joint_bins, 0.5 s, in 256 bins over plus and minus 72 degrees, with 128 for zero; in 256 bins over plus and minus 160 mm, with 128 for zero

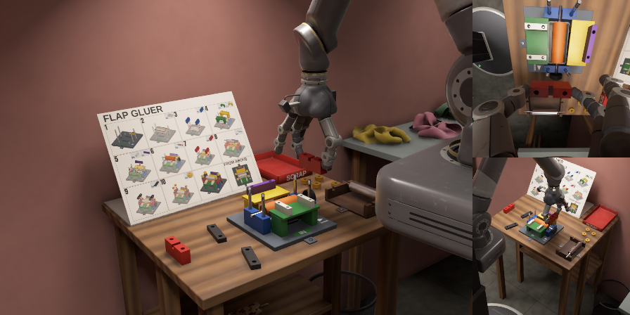R joints 12 26 -3 117 -8 41 -21, 526 -122 166, 2 0 -100, 99 -12 2, 74, tips 0 -51 176, 30 97 175, 0 47 178, -30 99 174. Torso joints 797. Base. Camera -238 735 547, 74 -60 -32, -64 -77 -4

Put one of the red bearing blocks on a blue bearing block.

124 133 128 123 127 128 132 99 128 128 128 128 127 129 128 128 128 128 127 129 128 128 128 128
